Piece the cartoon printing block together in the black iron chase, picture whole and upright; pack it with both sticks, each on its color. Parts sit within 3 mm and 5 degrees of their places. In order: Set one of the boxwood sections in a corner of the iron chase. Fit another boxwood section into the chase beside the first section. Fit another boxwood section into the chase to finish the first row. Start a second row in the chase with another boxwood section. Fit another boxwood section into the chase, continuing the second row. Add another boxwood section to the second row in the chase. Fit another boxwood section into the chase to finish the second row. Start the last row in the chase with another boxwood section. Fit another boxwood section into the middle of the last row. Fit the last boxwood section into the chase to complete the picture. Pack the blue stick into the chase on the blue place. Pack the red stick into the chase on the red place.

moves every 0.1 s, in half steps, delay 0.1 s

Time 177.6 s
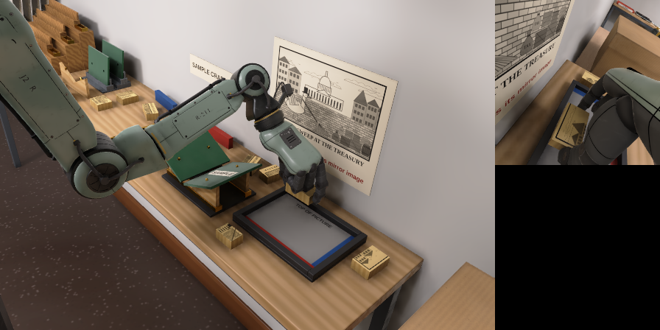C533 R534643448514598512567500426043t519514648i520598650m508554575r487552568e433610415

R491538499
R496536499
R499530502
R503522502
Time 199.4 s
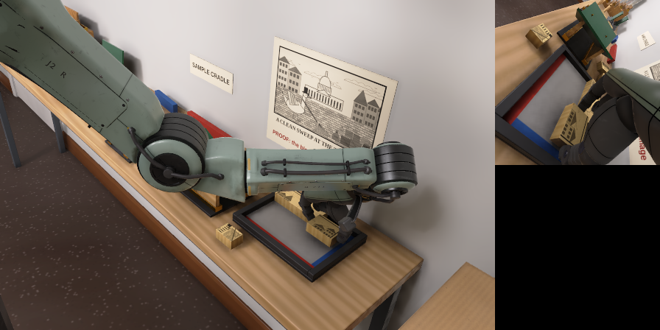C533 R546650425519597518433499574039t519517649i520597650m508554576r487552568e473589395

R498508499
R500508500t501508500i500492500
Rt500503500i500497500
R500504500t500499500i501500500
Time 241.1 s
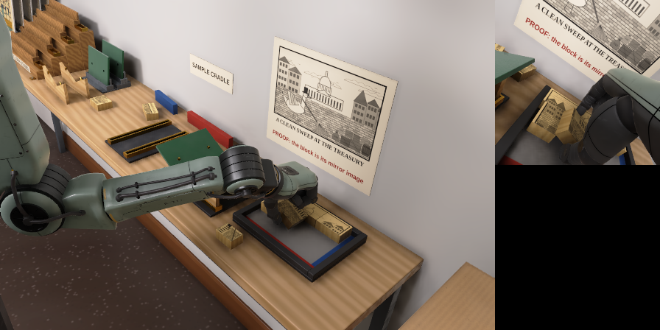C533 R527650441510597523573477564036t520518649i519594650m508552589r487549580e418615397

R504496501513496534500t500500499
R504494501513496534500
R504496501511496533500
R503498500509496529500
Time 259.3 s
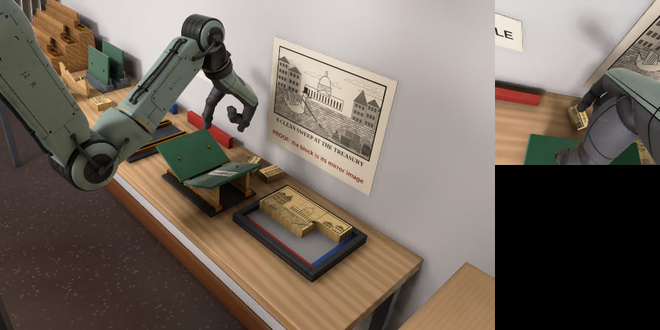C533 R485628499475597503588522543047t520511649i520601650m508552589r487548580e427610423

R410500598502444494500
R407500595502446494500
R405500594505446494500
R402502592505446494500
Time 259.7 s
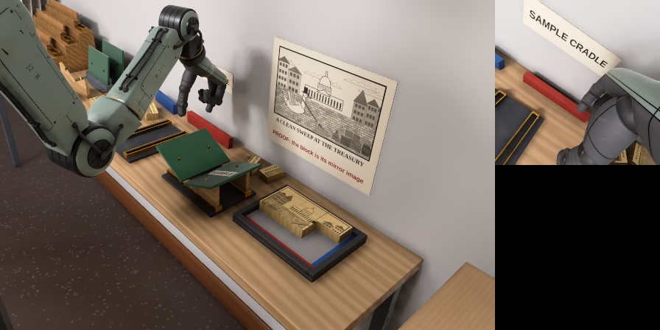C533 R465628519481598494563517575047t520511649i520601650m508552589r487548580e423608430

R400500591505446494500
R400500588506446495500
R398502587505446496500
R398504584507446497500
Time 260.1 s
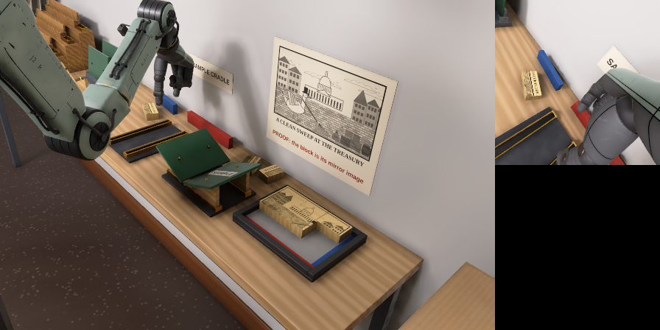C533 R443628538489599490528513595047t520511649i520601650m508552589r487548580e420604440

R394508582508446496500
R395512577508446496500
R392516575510446497500
R393520573510448500500
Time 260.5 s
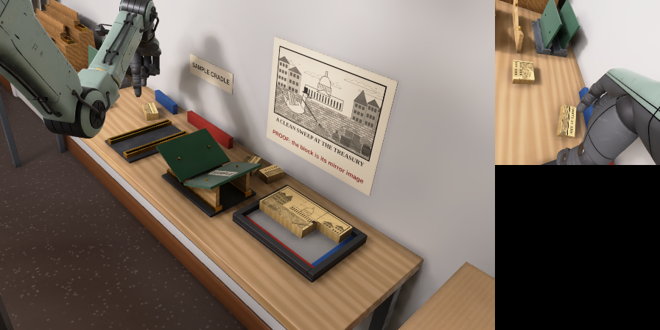C533 R420631556497600491487508599047t520511649i520601650m508552589r487548580e415599451

R391524572510448500500
R395528567510450500500
R404532559509454501500
R415534550509458501500
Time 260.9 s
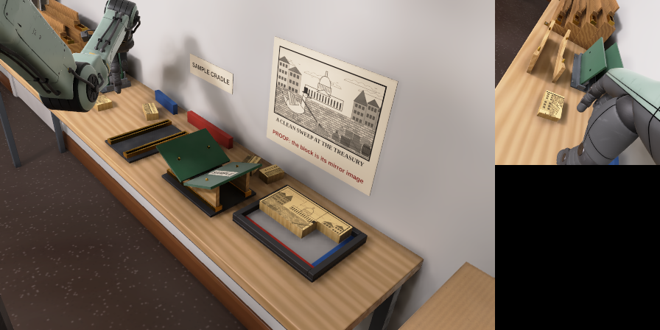C533 R397637570500600496451503587047t520511649i520601650m508552589r487548580e409590463

R433532538506468502500
R457530526504480501500
R478520514504490501500
hold
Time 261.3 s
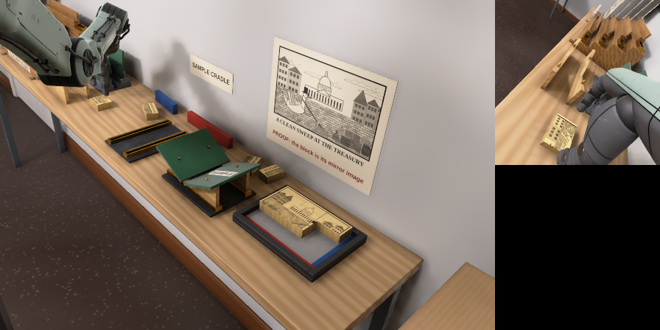C533 R386643576501600499436501577047t520511649i520601650m508552589r487548580e406583471

hold
hold
R502516501
R500534500
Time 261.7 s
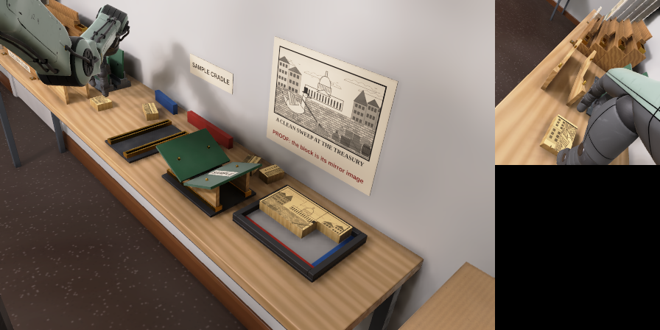C533 R386644577501600500436500577047t520511649i520601650m508552589r487548580e406583471

R500540500
R502538501
R503530500
R501522498t500504500i500499500
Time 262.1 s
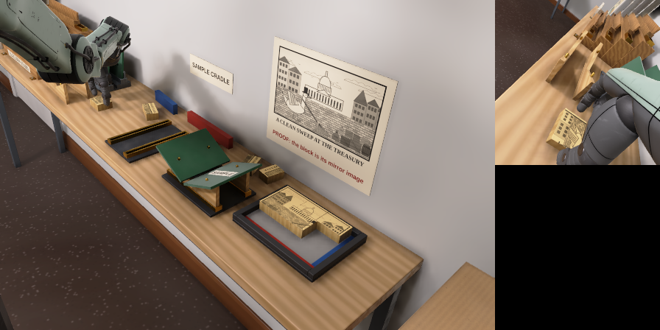C533 R386652577500600500436501577047t520511649i520601650m508552589r487548580e407582472

R500512500t500507500i500496500
R498506499
R500502500t500505500i500495500
Rt500504500i500495500
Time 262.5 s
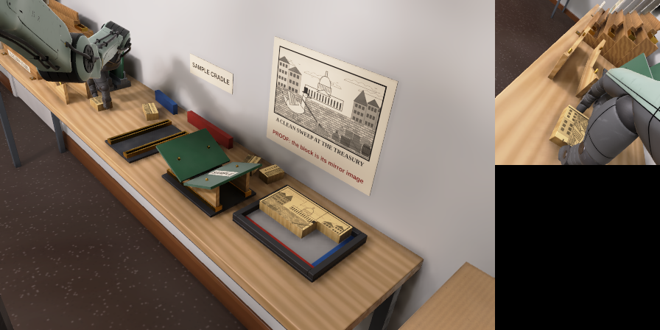C533 R386654577500600500436500577038t520517649i520597650m508552589r487548580e406581472

Ri500495500
Rt500503500i500499500
Ri500497500
Rt500506499i500493499m500500497r500500497
Rt501509499i501489499m500499496r500500496
Ri501490499
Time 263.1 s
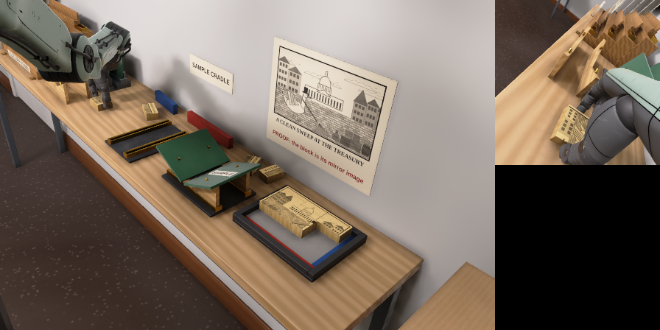C533 R386654577500600500436500577035t519519649i519594650m508552587r487549577e407581472

R500496500t501511499i502489499m500500496r500500496
R502480497i501490499m500500496
R505462494500502500500m500500496r500500497
R514454483499508502500m500500496r500501497
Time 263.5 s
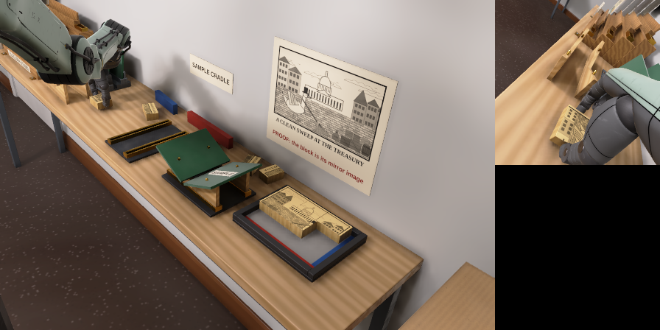C533 R387650576500600500437500578034t520520649i520593650m508552582r487549573e407583470

R526450474499514502500
R531452468500518500500m500500496r500501497
R536454460500522500500
R543458454498526499500m500501497r500501497
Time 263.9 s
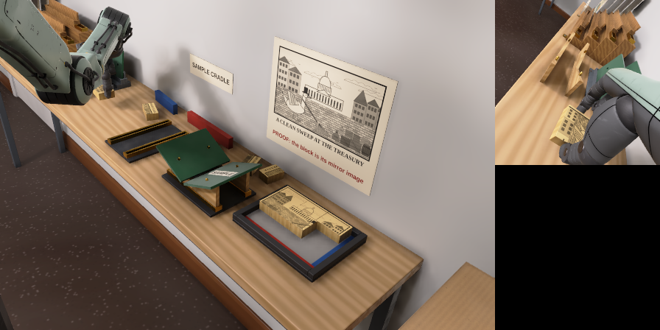C533 R393639569500600501448499585034t520520649i519593650m508552578r487550570e408593460

R548460451498528499500
R554458443497532500500
R561456436497536500500m500502499r500501499
R570456427498540499500
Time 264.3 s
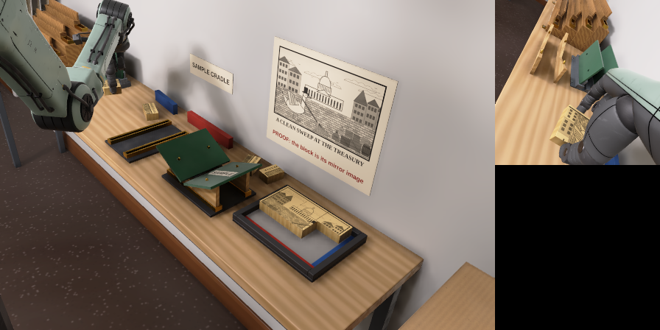C533 R405630557500600500470499595035t520520649i519593650m508553576r487551568e410601448

R577458417498546499500
R584464410498550499500
R588472408497552500500
R589480407497552500500
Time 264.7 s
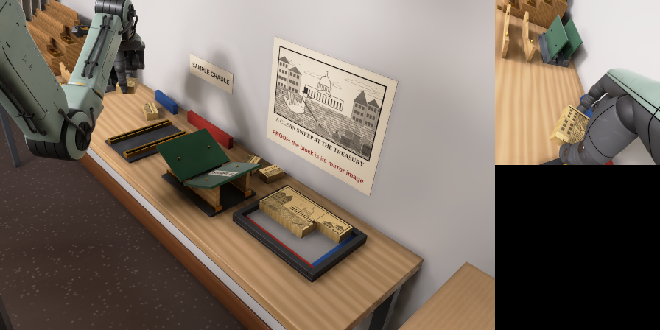C533 R423622538499600501506499600035t520520649i519593650m508555576r487551567e412608434

R591488405497552498500
R589496404497554498500
R589500404497554500500
R592500403497554500500
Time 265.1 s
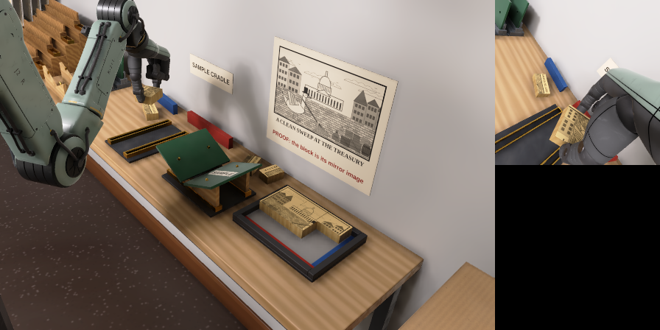C533 R442620516499600501545500589035t520520649i519593650m508555576r487551567e412613420

R593500405497554498500
R592502406497554498500
R591502405497554498500
R591500405497554498500
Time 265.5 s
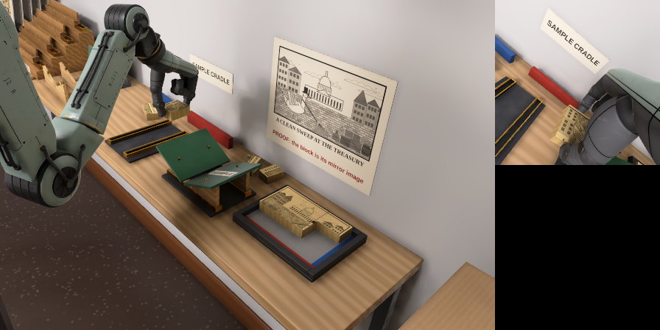C533 R462620496499600501577500564035t520520649i519593650m508555576r487551567e412614411

R592500403497554498500
R592502403497554498500
R592502403497554500500
R592502403498554499500
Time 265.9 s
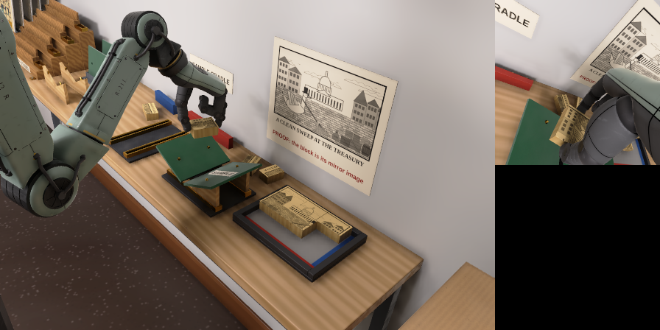C533 R482620474499600501596501528035t520520649i519593650m508555576r487551567e413615407

R592504403497554498500
R592508403497554498500
R591514405497554498500
R589522407496552499500
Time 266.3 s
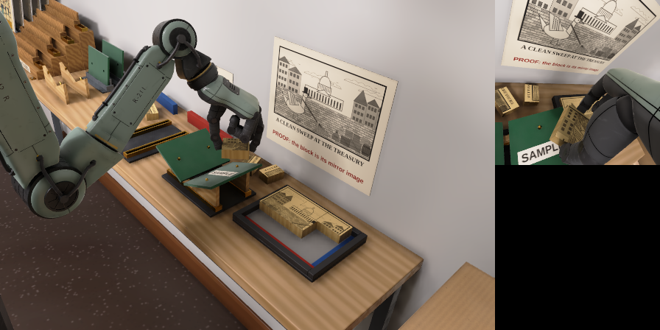C533 R501622453499600501599501488035t520520649i519593650m508555576r487551567e418614407

R589530407498552499500
R589536407498552499500
R588540408497552498500
R586544411497550498500
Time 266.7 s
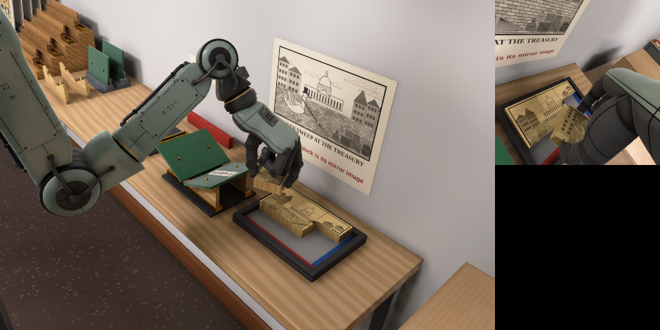C533 R521630433499600501587501451035t520520649i519593650m508555576r487551567e426613407

R580548417498546499500t499511499
R567546427497540498500
R550538447497530498500
R531526468498518499500
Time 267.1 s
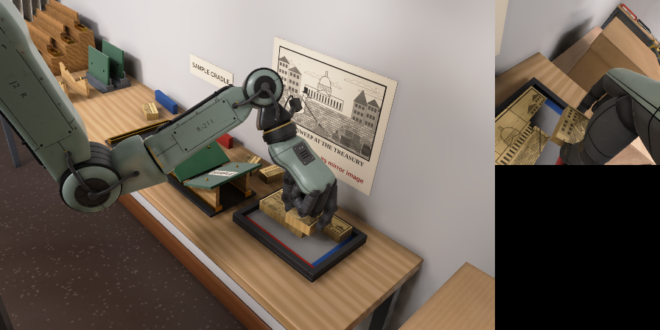C533 R535639418499600500569501428035t518520649i519593650m508555576r487551567e436610407

R512512487
hold
R500500500498500499500
hold
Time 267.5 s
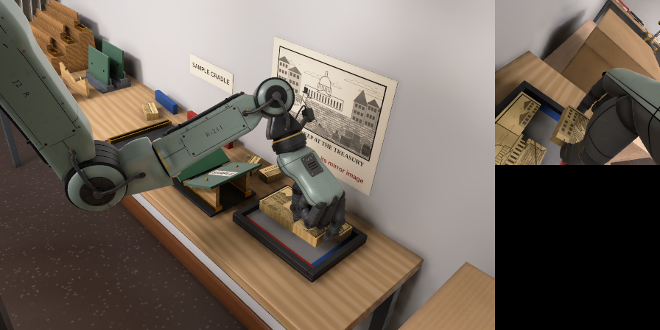C533 R537641416499600500567501426035t518520649i519593650m508555576r487551567e437610407

R502506501t501511499
R500520503500504500500
R500530503
R500530503500502500500
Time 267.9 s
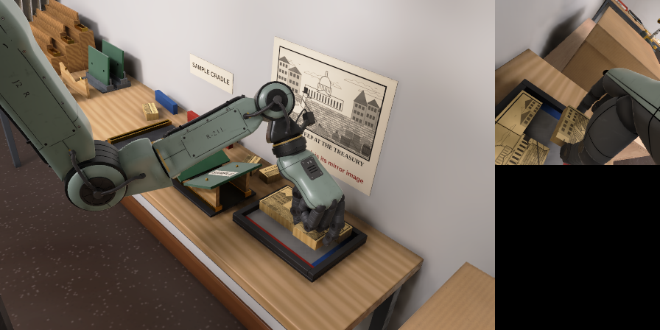C533 R537645416499600500565500424035t519520649i519593650m508555576r487551567e436610407

R499526502
R500518500
R500512500
R500510500
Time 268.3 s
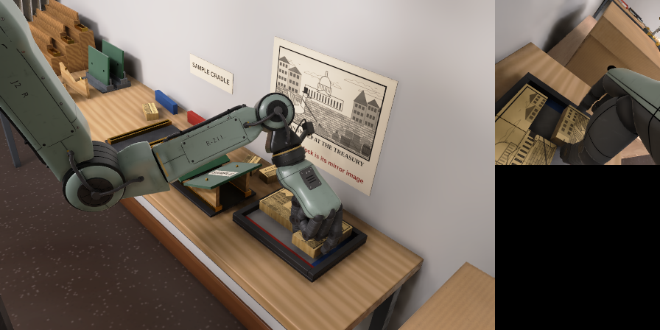C533 R537649416499600500565501424035t519520649i519593650m508555576r487551567e436610407

R500510500
R500510500t502511498
R498508499t501506499i500494499
Rt500501500i500499500
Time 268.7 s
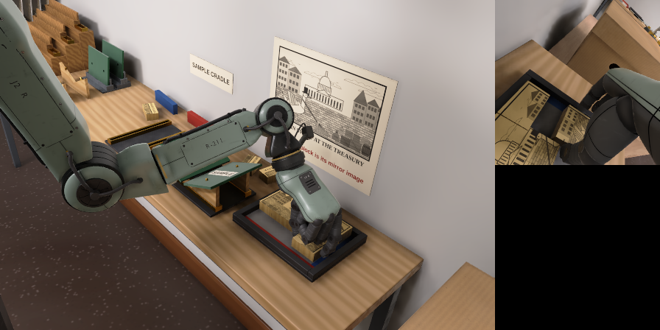C533 R537651416499600500565501424035t519520649i519594650m508555576r487551567e435610407

R500500500t499499500i500501500
hold
Rt499500500i500501500
Rt500499500i500502500
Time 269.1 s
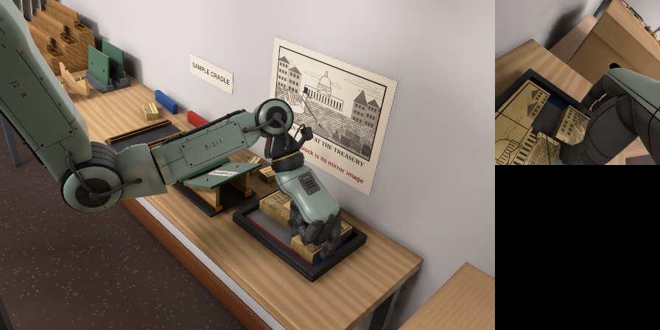C533 R537652416499600500565500424038t518517649i519594650m508555576r487551567e435610407

Rt500498500i500503500
Ri500504500
hold
R500498500i500504500
R500496500i500505500
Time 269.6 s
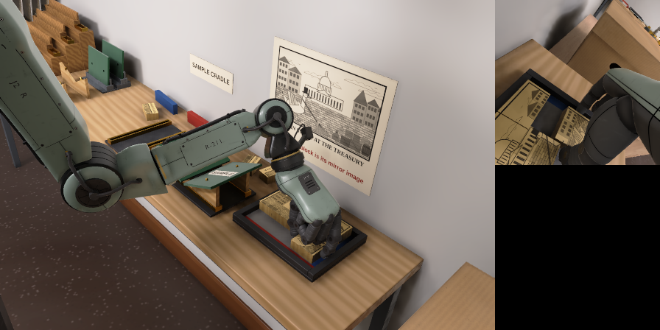C533 R537651416499600500565500424040t518516649i519596650m508555576r487551567e435610407

R498494499
R485494487
R460496464
R458498452i500499500m500499504r500499503
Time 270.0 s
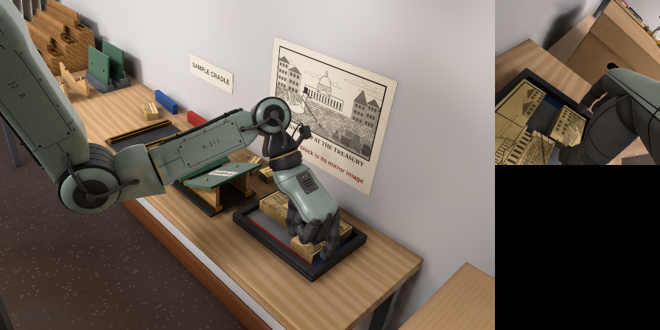C533 R533650413499600500565500424042t519516649i519600650m508555576r487551567e431612405

R492498457i500497500m500498508r500497507
R524500463t501500500m500498509r500497509
R538504464i500498500m500499509r500498508
R536502474i500499500r500500505
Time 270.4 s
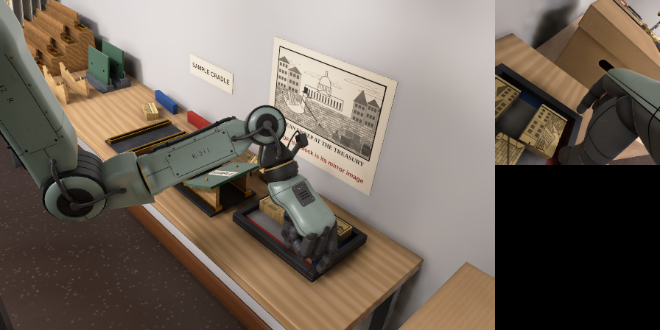C533 R535650404499600500565501424040t519515649i519597650m508552585r487548576e431612403

R523498495500500500500m500500504r500500503
R515498511
R514500518r500500501
R517502517
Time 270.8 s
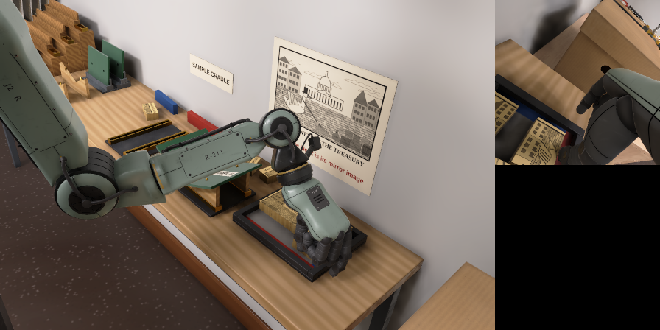C533 R539650405499600500565501424040t519516649i519597650m508552589r487548579e436611404

R517500517
R516498516
R514500515
R514500515
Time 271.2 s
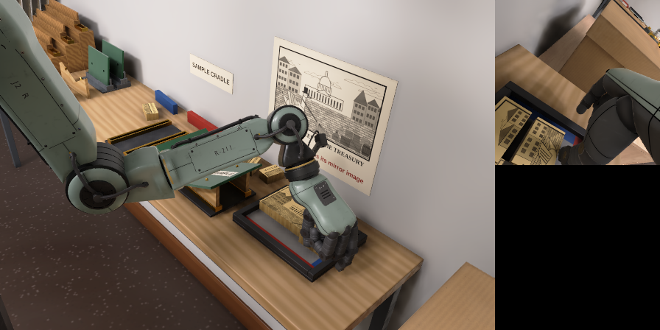C533 R543650408499600500565501424040t519516649i519597650m508552589r487548579e439609405

R512498511
R505500506
Rt501501500
hold
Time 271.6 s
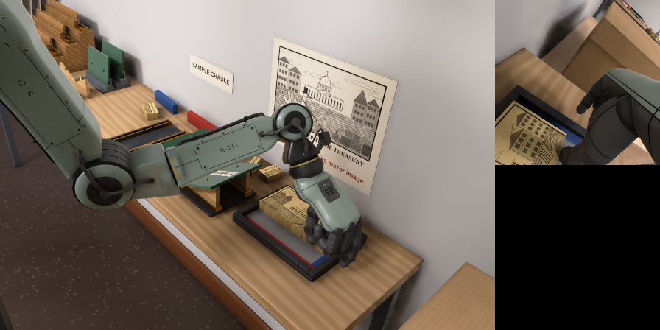C533 R544650410499600500565501424039t518516649i519597650m508552589r487548579e441608406

hold
R498494496
R494486495t502502500i500498500
R493476500t501505500i500495500
R495470511500498500500i500495500
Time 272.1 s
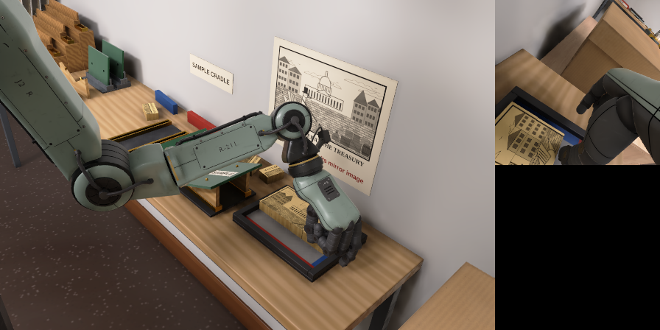C533 R544648409499600500565501424038t520517649i519596650m508552589r487548579e440609406

R496468536501494498500t500501500i500499500
R492470566502492497500t500505500i501495500m500500499r500500499
R485480593502488497500t500501500i500498500m500500501r500500501
R478492612505486496500t500503500i500496500m499500500r500500499
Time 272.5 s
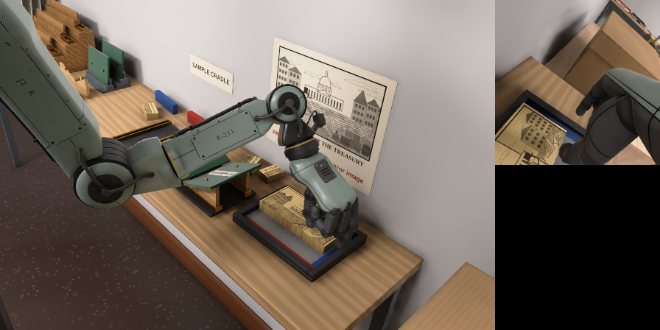C533 R542641420501600501569500427031t520522649i520591650m508552589r487548579e440608410

R472498621506484495500t500499500i500501500m500500501r500500501
R467500621506482495500i500501500
R460500617505482496500
R453500617507484497500
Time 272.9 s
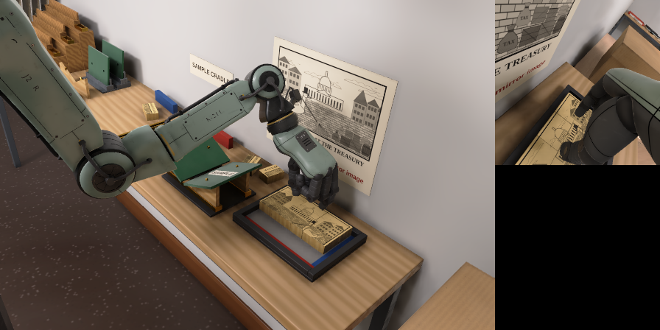C533 R536641446504600505577500437030t520522649i520590650m508552589r487548580e436608417

R447498615508484496500
R442498611508482496500
R437500608507482497500
R435502604507484497500
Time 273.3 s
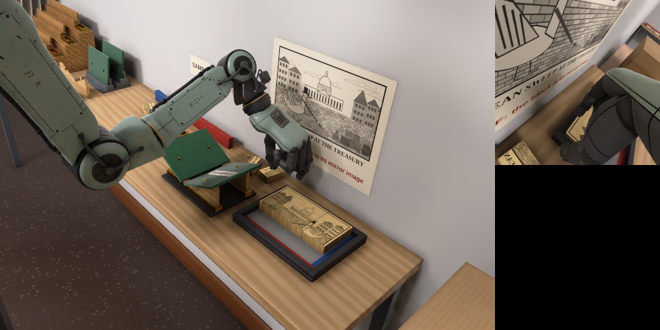C533 R524640471507599510585499447031t520521649i520591650m508552590r487548580e431608422

R435504594507484497500
R439506582506486499500
R452512559506490499500
R470514535506494499500
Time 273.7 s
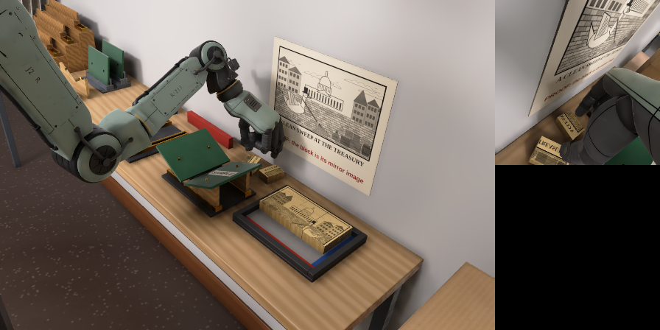C533 R510642491508599514590499456031t520521649i520591650m508552590r487548580e426609426

R487510515
R496504505502498501500
hold
hold
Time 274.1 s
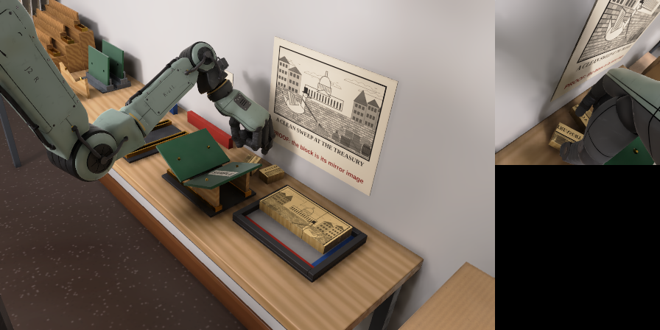C533 R507643495507598516591500459031t520521649i520591650m508552590r487548580e426609426

R498516499
R498534499
R500540500
R500538500
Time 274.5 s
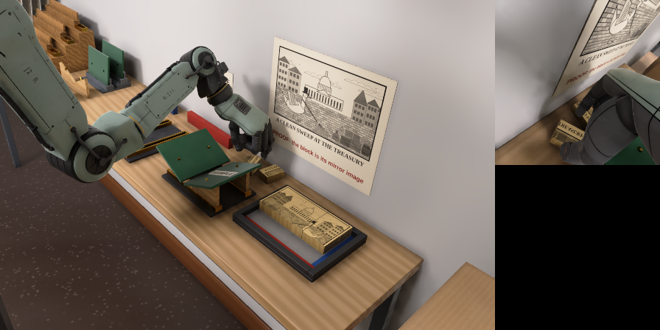C533 R507648495507598516591500459031t520521649i520591650m508552590r487548580e425609425

R500530500
R500522500t500502500i500499500
R500512500t500505500i500495500
Rt500505500
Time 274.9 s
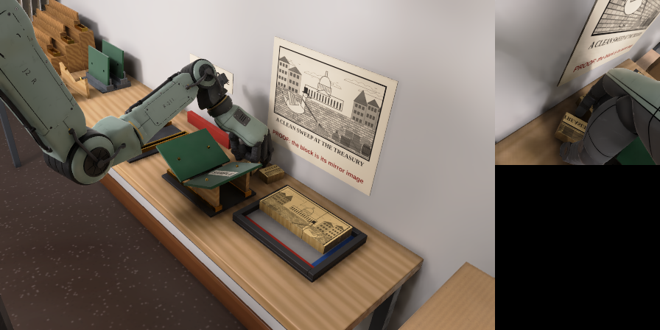C533 R507654495507598516591500459030t520522649i520590650m508552590r487548580e424610424

Rt500505500i500495500
R500500500t500504500i500495500
Rt499504500i500495500
Rt499504500i500495500
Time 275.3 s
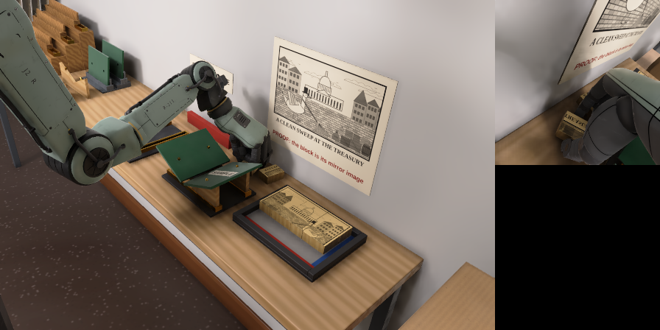C533 R507655495507598516591500459021t520528649i520584650m508552590r487548580e424610424

Rt500500499i500499500
Rt501504499i501496499m500500499r500500499
Rt501508498i501492498m500500497r500500497
Rt501511498i501490498m500499496r500500496
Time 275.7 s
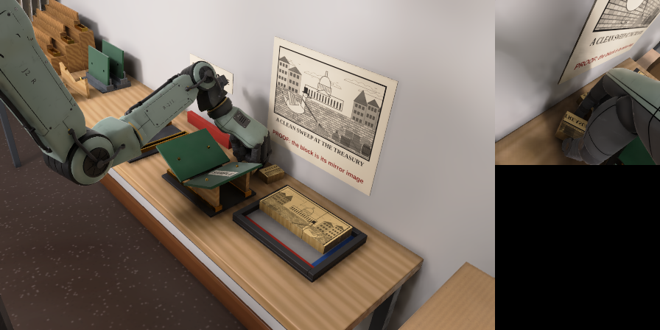C533 R507655495507598516591500459020t520529648i520582650m508552589r487548580e424610424

R500496500m500500496
R501482498m500500496r500500496
R504462495500502500500m500500496
R509442484500506500500m500500496r500500497
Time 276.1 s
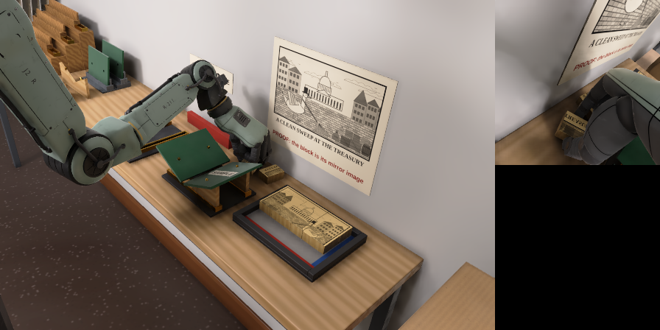C533 R507652494507598516591500459018t520530648i520582650m509552584r487548575e425609424

R517426470500508500500m500500496r500501497
R525418451499512502500
R531416436499518502500m500500496r500501497
R535422424498522499500
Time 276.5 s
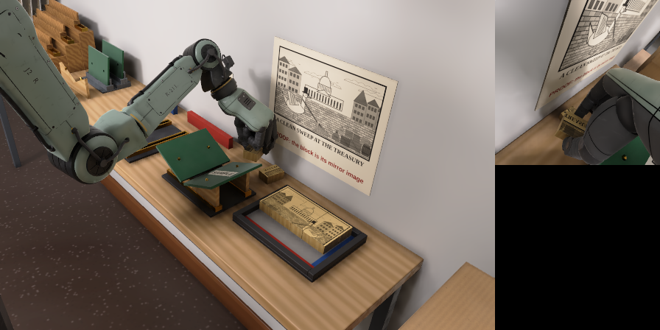C533 R511636486508598516587500451018t520530648i520582650m509552580r487549571e428609425

R537432414498524499500m500501497r500501497
R537448404499526502500
R534466394499528502500
R531482389497530500500m500501499r500502499
